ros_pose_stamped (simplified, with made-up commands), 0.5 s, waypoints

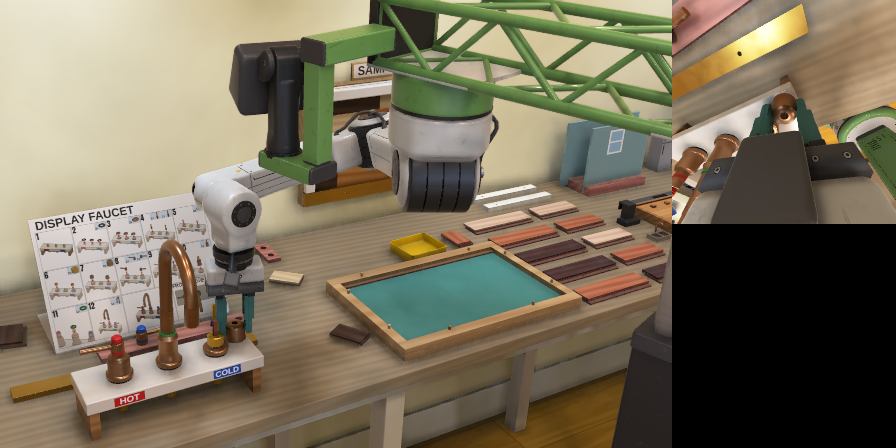R 654 101 892, 0 0 -100, -54 -84 0, 34. Base. Camera -320 948 1670, 60 -68 -41, -74 -67 3
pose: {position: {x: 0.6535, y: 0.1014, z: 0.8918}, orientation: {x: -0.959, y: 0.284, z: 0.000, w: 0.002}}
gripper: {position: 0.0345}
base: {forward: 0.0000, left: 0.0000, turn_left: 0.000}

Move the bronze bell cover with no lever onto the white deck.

pose: {position: {x: 0.6537, y: 0.1013, z: 0.8905}, orientation: {x: -0.959, y: 0.284, z: 0.000, w: 0.003}}
gripper: {position: 0.0495}
base: {forward: 0.0003, left: -0.0002, turn_left: 0.000}
